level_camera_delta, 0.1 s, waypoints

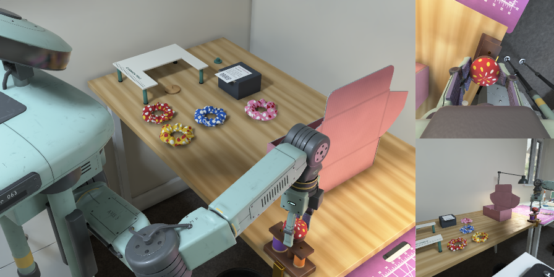R 191 831 756, 0 100 0, -54 0 -84, 53. Base. Camera 943, -1 60 80, 100 1 0

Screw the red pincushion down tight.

R500499500500504500492 B500500500
